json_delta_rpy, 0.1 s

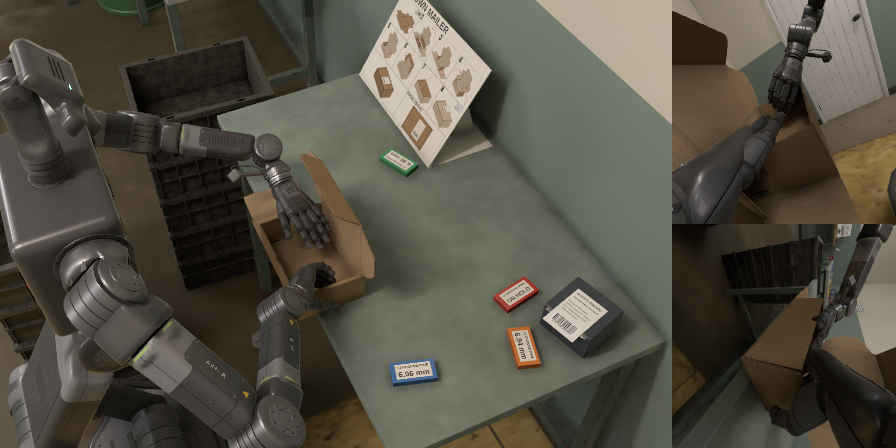R 424 -91 46, 73 -6 -68, 2 100 -7, 38, tips 15 24 124, 21 81 125, 4 72 126, -12 68 122, -28 70 109. L 426 115 8, -9 -42 -90, -19 90 -40, 28, tips 55 -104 74, 27 -144 96, 4 -150 106, -17 -144 98, -40 -123 85. Base. Camera 72 -1005 1415, 25 60 -76, 91 -41 -3

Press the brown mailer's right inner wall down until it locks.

{"right": {"position": {"x": -0.3, "y": -1.2, "z": -0.1}, "grip": 0.37, "ring": {"ring_x": 0.0, "ring_y": -1.4, "ring_z": 0.0}, "little": {"little_x": 0.0, "little_y": -1.6, "little_z": 0.0}}, "left": {"grip": 0.30}}
